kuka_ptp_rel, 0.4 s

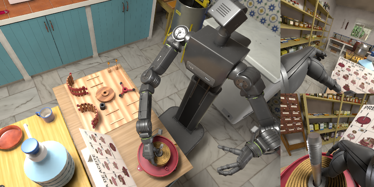R joints 53 1 -60 53 72 -41 12, 582 146 918, -27 53 -81, 87 49 3, 25, tips 13 14 104, 13 66 105, 6 37 53, -8 36 47, -19 35 43. L joints -1 53 32 125 71 -61 64, 486 345 1217, 49 -73 -49, -86 -49 -12, 81, tips 13 10 103, 18 -89 104, 3 -89 105, -11 -90 102, -24 -88 86. Torso joints 806. Base. Camera 913 269 1960, -44 -39 -81, -73 68 6

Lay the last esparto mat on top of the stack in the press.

R: PTP_REL {A1 1.26, A2 1.81, A3 0.49, A4 2.98, A5 -0.27, A6 -2.14, A7 2.13}
R: GRIP(29.4)
R: SET_thumb({thumb_x 0.1, thumb_y -2.3, thumb_z -0.1})
R: SET_index({index_x 0.0, index_y -1.1, index_z 0.0})
L: PTP_REL {A1 -0.01, A2 0.00, A3 0.01, A4 0.07, A5 -0.03, A6 -0.02, A7 0.05}
